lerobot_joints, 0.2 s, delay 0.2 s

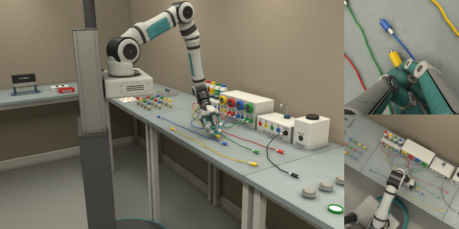R joints -21 58 111 -65 44 -16, 491 -3 25, 8 -64 -77, -10 76 -64, 20, tips 0 30 91, 9 -2 148, -4 -9 129, 7 -13 111, -9 -2 148. Torso joints 767. Base. Camera -125 -1477 578, 25 93 -27, 96 -27 -3
{"j1.pos": -20.9, "j2.pos": 58.0, "j3.pos": 110.8, "j4.pos": -64.9, "j5.pos": 43.5, "j6.pos": -15.7, "grip.pos": 13, "thumb_x.pos": 0.0, "thumb_y.pos": 29.5, "thumb_z.pos": 90.9, "index_x.pos": 8.9, "index_y.pos": -2.2, "index_z.pos": 147.6, "middle_x.pos": -3.7, "middle_y.pos": -8.8, "middle_z.pos": 129.1, "ring_x.pos": 7.1, "ring_y.pos": -12.8, "ring_z.pos": 111.1, "little_x.pos": -9.3, "little_y.pos": -2.1, "little_z.pos": 147.7, "t1.pos": 767.0, "forward.pos": 0.0, "left.pos": 0.0, "turn_left.pos": 0.0}

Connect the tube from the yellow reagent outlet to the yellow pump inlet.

{"j1.pos": -21.8, "j2.pos": 58.2, "j3.pos": 113.8, "j4.pos": -67.0, "j5.pos": 42.4, "j6.pos": -11.5, "grip.pos": 15, "thumb_x.pos": 0.0, "thumb_y.pos": 27.9, "thumb_z.pos": 97.3, "index_x.pos": 3.2, "index_y.pos": -1.4, "index_z.pos": 144.6, "middle_x.pos": -8.4, "middle_y.pos": -11.2, "middle_z.pos": 122.6, "ring_x.pos": 10.2, "ring_y.pos": -14.6, "ring_z.pos": 104.9, "little_x.pos": -3.6, "little_y.pos": -1.2, "little_z.pos": 144.8, "t1.pos": 767.0, "forward.pos": 0.1, "left.pos": 0.0, "turn_left.pos": 0.0}
